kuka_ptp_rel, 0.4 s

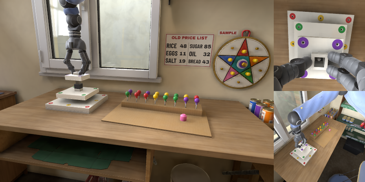R joints 113 16 -117 97 -68 20 -99, 774 0 1044, -1 0 -100, -3 -100 0, 28, tips 0 -26 175, 15 25 177, -15 25 177. Torso joints 740. Base. Camera -104 -498 1196, 95 17 -26, 19 -98 2

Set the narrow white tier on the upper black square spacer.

PTP_REL {A1 -1.80, A2 -0.07, A3 -0.60, A4 -0.11, A5 0.93, A6 -1.79, A7 0.06}
GRIP(13.2)
SET_thumb({thumb_x 0.0, thumb_y -2.0, thumb_z 1.9})
SET_index({index_x 0.0, index_y 1.4, index_z 0.3})
SET_middle({middle_x 0.0, middle_y 1.4, middle_z 0.1})
